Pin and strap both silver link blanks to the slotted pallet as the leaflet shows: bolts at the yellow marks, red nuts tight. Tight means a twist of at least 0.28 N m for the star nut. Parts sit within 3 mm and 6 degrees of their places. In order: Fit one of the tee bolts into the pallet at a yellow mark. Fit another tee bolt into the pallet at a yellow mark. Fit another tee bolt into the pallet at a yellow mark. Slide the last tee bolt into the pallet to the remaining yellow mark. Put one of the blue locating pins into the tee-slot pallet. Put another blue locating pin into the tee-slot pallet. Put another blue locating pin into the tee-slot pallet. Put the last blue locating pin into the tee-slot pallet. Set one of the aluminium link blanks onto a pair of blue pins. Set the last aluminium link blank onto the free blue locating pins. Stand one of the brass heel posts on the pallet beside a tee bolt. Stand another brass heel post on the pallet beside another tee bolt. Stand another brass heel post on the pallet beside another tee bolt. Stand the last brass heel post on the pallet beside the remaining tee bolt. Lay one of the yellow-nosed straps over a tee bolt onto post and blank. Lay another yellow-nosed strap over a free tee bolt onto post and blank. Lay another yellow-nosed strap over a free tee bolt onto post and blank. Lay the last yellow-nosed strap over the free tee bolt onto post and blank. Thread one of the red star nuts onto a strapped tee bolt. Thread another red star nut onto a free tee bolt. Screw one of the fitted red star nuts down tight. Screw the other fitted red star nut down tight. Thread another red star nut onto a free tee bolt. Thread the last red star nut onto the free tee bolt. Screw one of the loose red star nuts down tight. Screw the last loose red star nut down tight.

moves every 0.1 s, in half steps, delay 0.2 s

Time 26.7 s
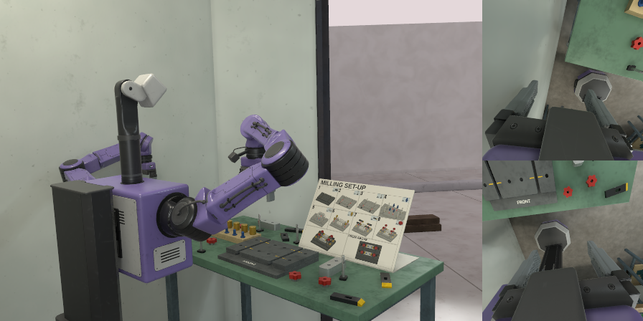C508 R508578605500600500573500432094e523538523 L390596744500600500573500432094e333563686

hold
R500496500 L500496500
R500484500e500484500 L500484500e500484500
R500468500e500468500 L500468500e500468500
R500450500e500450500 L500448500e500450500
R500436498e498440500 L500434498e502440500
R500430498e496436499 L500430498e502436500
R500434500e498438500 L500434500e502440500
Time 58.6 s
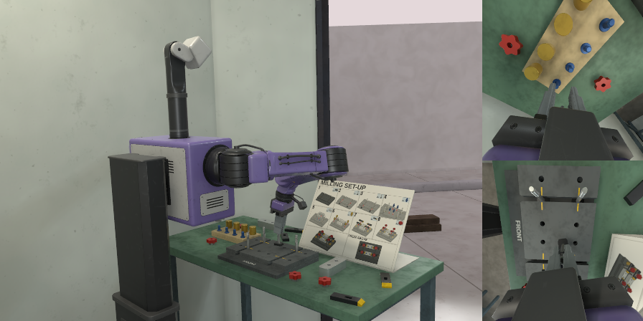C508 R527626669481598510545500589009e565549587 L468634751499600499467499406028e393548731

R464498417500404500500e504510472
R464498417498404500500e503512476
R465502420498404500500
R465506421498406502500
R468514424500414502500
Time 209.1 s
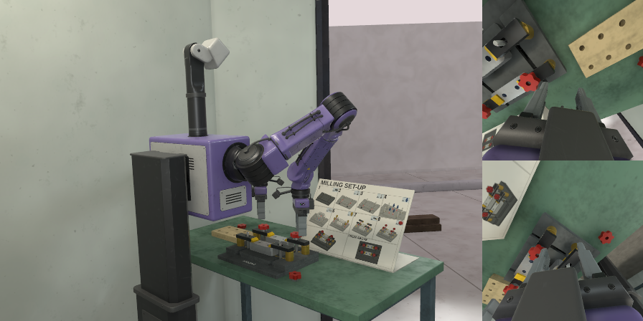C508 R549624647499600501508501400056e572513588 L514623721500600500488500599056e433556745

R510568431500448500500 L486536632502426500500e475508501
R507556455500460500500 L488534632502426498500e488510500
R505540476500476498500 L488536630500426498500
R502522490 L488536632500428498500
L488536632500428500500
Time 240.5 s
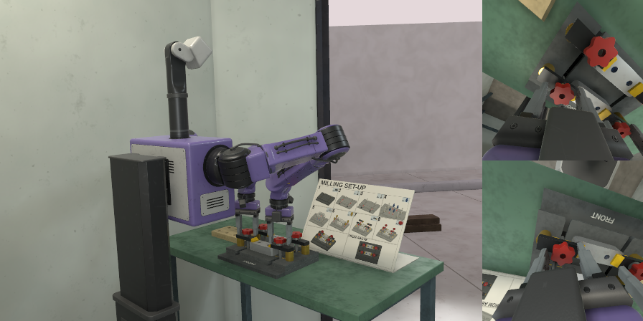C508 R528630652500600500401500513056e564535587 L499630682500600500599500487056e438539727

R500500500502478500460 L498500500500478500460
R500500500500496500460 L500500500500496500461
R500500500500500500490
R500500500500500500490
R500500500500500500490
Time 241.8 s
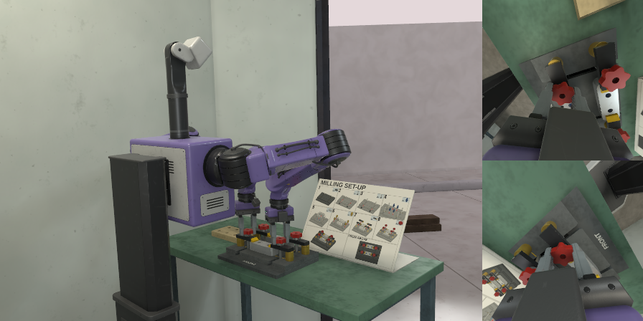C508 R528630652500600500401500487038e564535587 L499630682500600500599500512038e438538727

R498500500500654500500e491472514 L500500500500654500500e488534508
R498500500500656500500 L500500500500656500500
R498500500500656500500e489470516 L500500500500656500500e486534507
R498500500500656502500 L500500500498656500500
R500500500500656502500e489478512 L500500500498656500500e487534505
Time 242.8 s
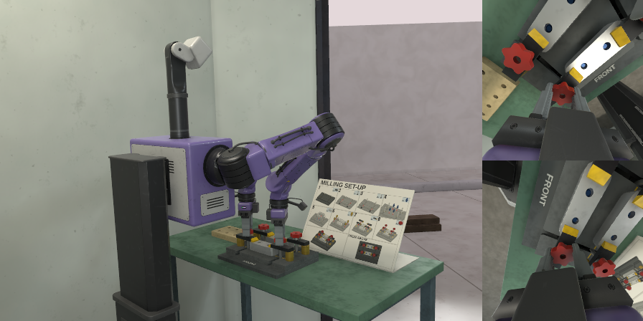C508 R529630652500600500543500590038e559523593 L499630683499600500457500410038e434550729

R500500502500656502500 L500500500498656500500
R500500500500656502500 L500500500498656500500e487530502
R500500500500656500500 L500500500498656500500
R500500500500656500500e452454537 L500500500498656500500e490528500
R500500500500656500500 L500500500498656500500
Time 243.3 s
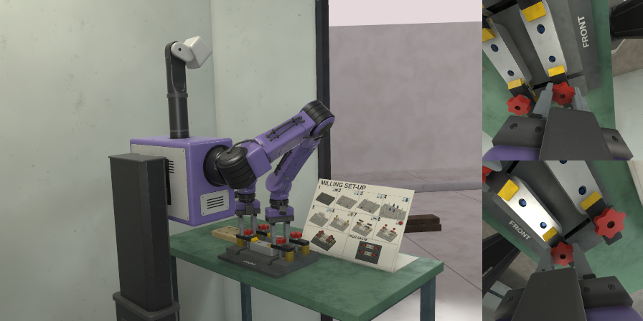C508 R529630652500600500600500504038e551513600 L499630682499600501400499496038e433555729

R500500500500656500500e443458539 L498500500498656500500e490528500
R500500500500656500500 L498500498500656500500
R500500500498656500500e436464542 L498500498500656500500e492526498
R500500500498656500500 L500500500500656500500
R500500500498648500500e437474538 L500500500498650502500e493526496
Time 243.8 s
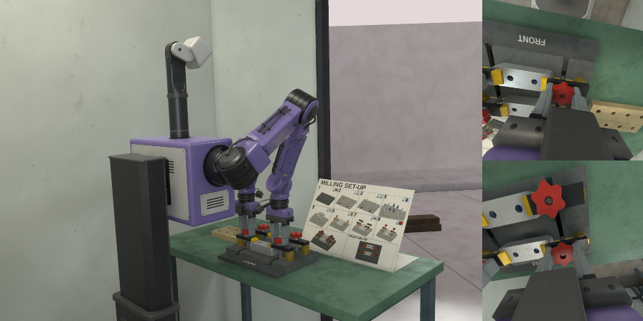C508 R528630652499600500550501413038e539504608 L499630682500600500450500587038e431559729

R500500500500608498500 L500500500498608502500
R500500500500560498518 L498500500500562500518
hold
hold
L500500500
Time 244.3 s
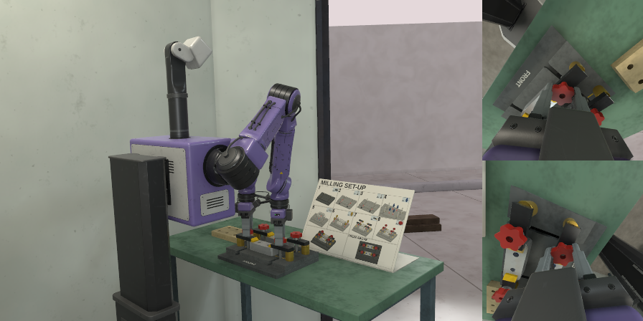C508 R528630652500600500472500404055e531500613 L499630682500600500528500596056e430563729

hold
hold
R498500500500452500500e525510487 L500500500500450500500
R500500498500402500500 L502500500500402500500
R500500498500362500500 L502500500500360500500e508480502
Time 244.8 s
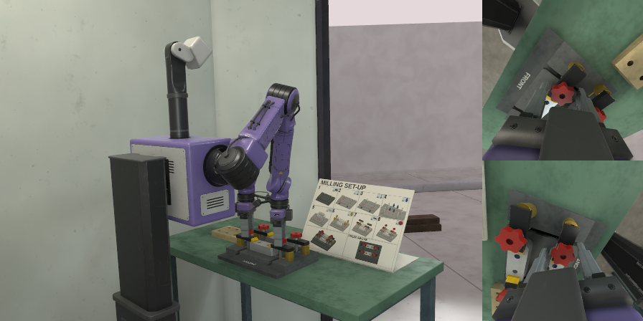C508 R528630652500600500475500403056e531501613 L499630682500600500525500597056e430563729

R502500498500348500500 L502498498500348500500
R500500500500346500500e570540457 L500500498500346500500e506482501
R500500502500344500500 L500498500500344500500
R500500502502344500500 L500500500500344500500e506480501
R502500500502344500500 L500500500500344500500e508480500
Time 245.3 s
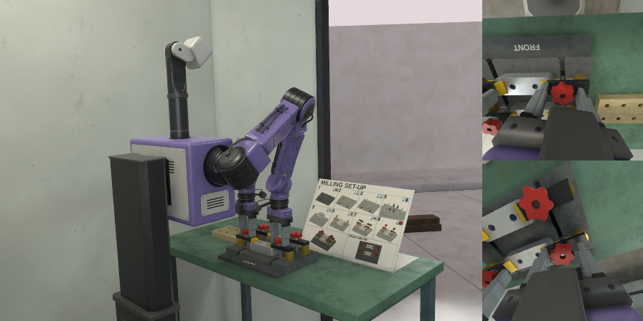C508 R528630652500600500569500428056e544507605 L499630682500600500431500572056e432558729

R502500498502346500500 L500500500500344500500
R500500498500346500500e544546464 L500500500500344500500e508478500
R500500500500346498500 L500500500500344500500e508476500
R500500502500344498500 L498500500500344500500e506482499
R500500502502344500500 L500500500500344500500
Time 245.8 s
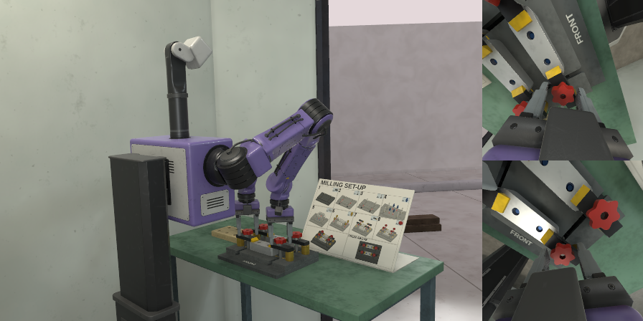C508 R528630652499600500596501528056e554516597 L499630682500600500404500472056e433553729

R500500500500344500500e528542473 L500500500500344502500e509476498
R500500500500344500500 L500500500500344502500
R500500498500346500500e521540476 L500498500500344502500e509476498
R500500500502346500500 L500498500500344500500
R500500500502346500500e517538477 L500500500500344500500e508476500
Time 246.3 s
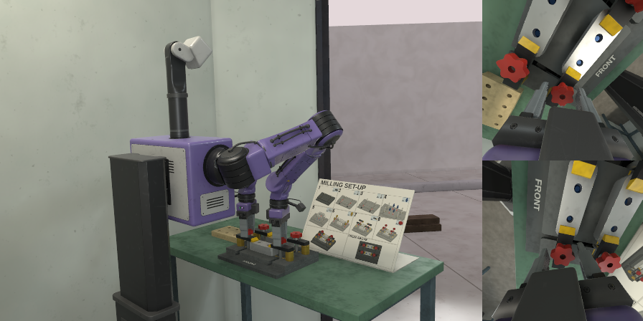C508 R529630652500600500519500598056e560525592 L500630682500600500481500402056e435548729

R498500500502344500500 L500500500500344500500e509474496
R500500500500344500500 L500500500500344500500e509472496
R500500500502344500500e511534484 L498500500500344500500e509472494
R500500500502344500500 L500498500502344500500e511470494
R500500500502344500500e510534482 L498500500500346500500
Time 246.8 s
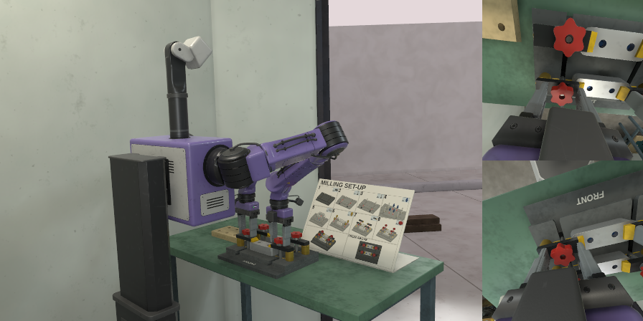C508 R529630652500600500422500563056e563532589 L500630682500600500578500438056e437543728

R500500500502352500500 L500498500500352500500
R500500500500392500500 L498500500500394500500
R500500500500440500460 L500498500500440500460
R500500500500478500460 L500500500500478500460
R500500500500496500460 L500500500500494500460
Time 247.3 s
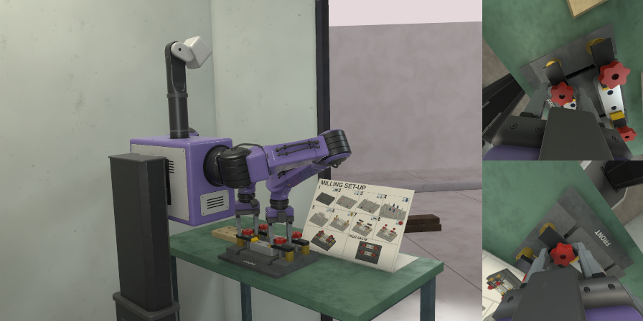C508 R529630652500600500402499478041e564537586 L499630682500600500598500521047e439537727

L500500500500500500490
L500500500500502500490
L500500500500502500490
hold
hold
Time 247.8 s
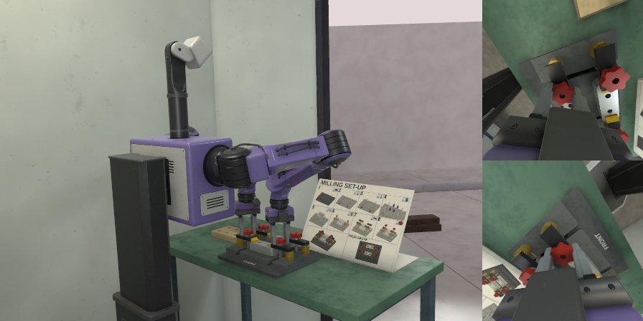C508 R529630652500600500403499477038e564537586 L499630682500600500597500523038e439537727

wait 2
R500500500500548500500e500496502 L500500500500548500500e495514503
R500500500500596500500 L500500500500596500500
R500500500500638500500e494478511 L500500500500636500500e491532506
R500500500500650500500 L500500500500650500500
R500500500500654500500e491472514 L500500500500654500500e487534505
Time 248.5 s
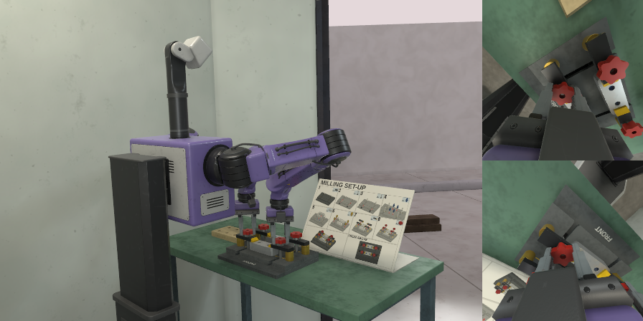C508 R529630652499600500401499516038e564535587 L499630682500600500599500484038e438539727

R500500500498654500500 L500502500500656500500
R500502500498656500500e488470518 L500502500500656500500e489534506
R498502500498656500500 L500502500500654500500
R498502500498656500500e486468520 L500502500500654500500e489534504
R500502500498654500500 L500502500498654500500
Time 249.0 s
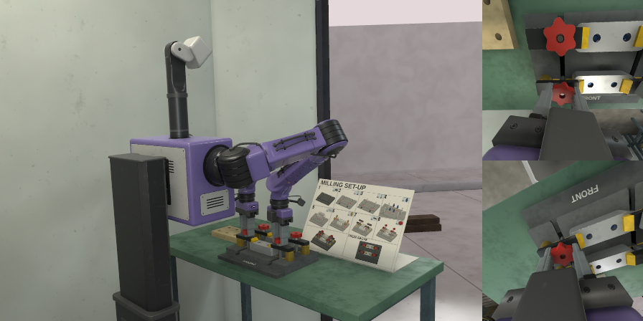C508 R529630652499600500468500595038e562528590 L499630682500600500532500405038e436546729

R500502500498654500500e482466521 L500502500498656500500e488532500
R500502500498654500500 L500502498498656500500e489532502
R500502500500656500500 L500502498500656500500
R500502500500656500500e472460527 L500502498500656500500e494528501
R500502500500656502500 L500502498500654500500
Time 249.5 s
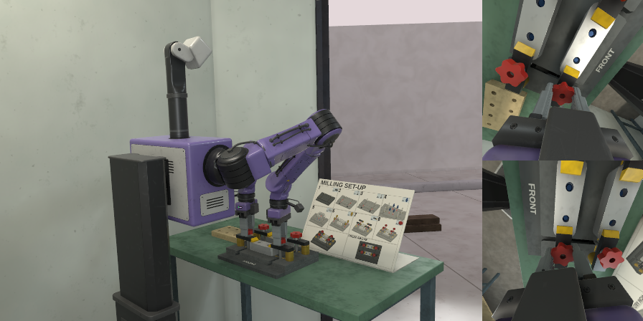C508 R528630652500600500568500573038e558521595 L499630682500600500431500427038e434551729

R500502500500654502500e466462528 L500502500498654502500e492530500
R500502500500654502500 L500502500498654502500
R500502500500654500500e458458536 L500502500498656502500e490530500
R500502500500656502500 L500502500498656500500
R500502500500656502500 L500502500500656500500e492526498
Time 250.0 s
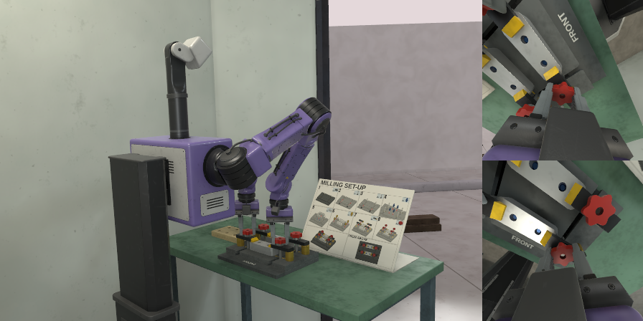C508 R528630652500600500597500474038e550512601 L499630682500600500403500526038e432556729

R500502500500656502500 L500502500500656500500
R500502500500656502500e439464541 L500502500500656502500e495526497
R500502500500656502500 L500502500500656502500
R502502500500648500500 L500502500500648502500e495526497
R502502500500608500500 L500502500500608502500
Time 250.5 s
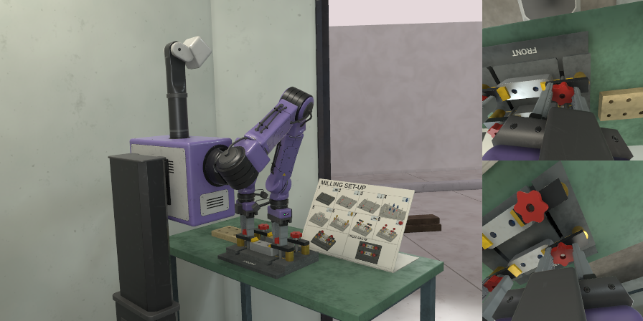C508 R528630652500600500522500402038e538503609 L499630682500600500478500598038e431561729

hold
L500502500500524500500
R502502500500510500500 L500502500500510500500
hold
hold
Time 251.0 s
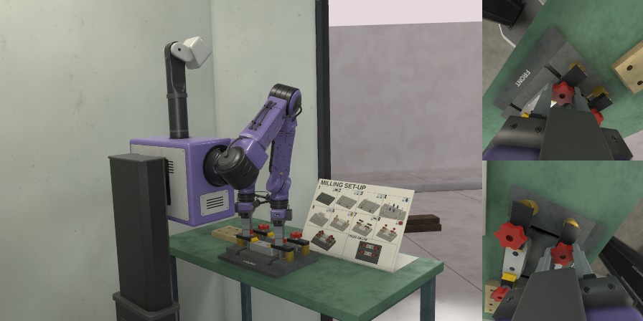C508 R528630652500600500477500403038e532501612 L499630682500600500522500597038e430563729

R502502500500504500518 L500502500500506500518
hold
hold
hold
R498488500500502500500 L500490500
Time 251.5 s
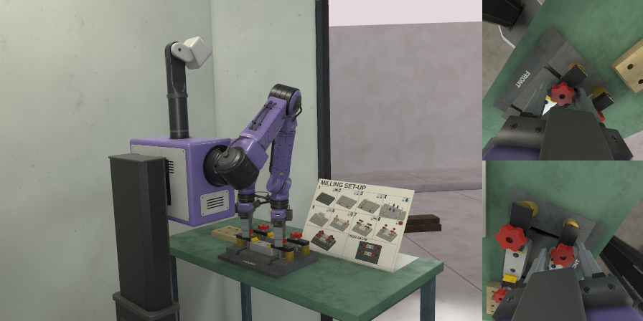C508 R529630652500600500476500403056e532501612 L499630682500600500525500597056e430563729

R498470500 L500472500
R501448496e506472458 L498448502
R504430489 L491428504
R511416474 L475416511e473454515
R520408453 L457406522e454450517
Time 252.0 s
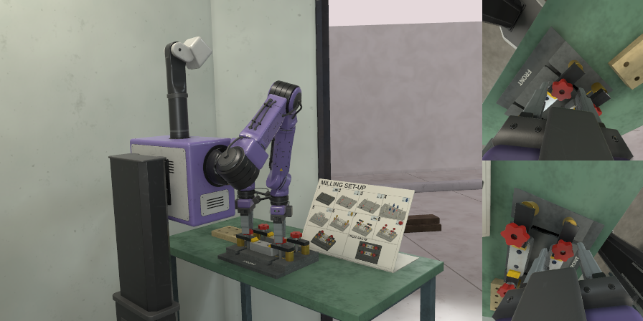C508 R529624651500600500475500403056e532497607 L499624683500600500525500597056e430559730

R526410440 L443408531
R529420437 L438418534
R524436444 L445434530
R519452457 L459452522
R514470472 L473470515
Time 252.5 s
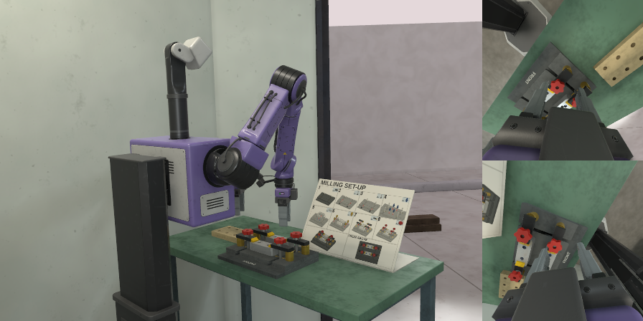C508 R534607641500600501475501403056e533488586 L489607688501600500525500597056e418549733

hold
hold
hold
hold
hold
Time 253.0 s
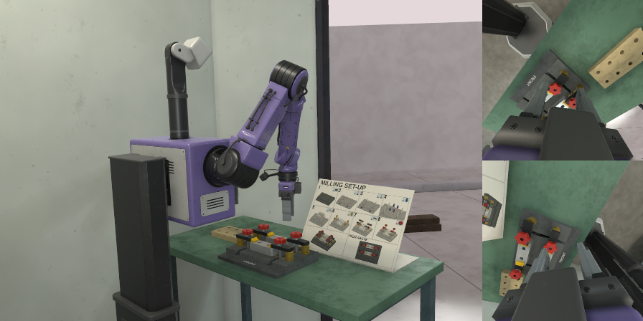C508 R535603638500600501475500403056e533486580 L485603690500600500525500597056e414547733

hold
hold
hold
hold
hold
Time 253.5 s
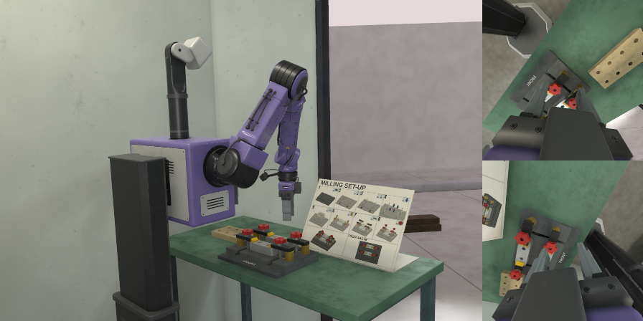C508 R535603638500600500475500403056e532486580 L485603690500600500525500597056e414547733

hold
hold
hold
hold
hold
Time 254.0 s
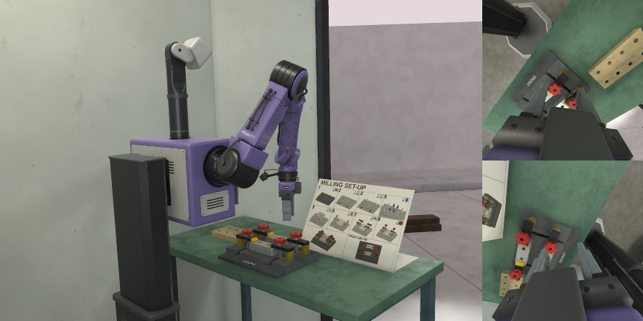C508 R535603638500600500475500403056e532486580 L486603690500600500525500597056e414547733

done
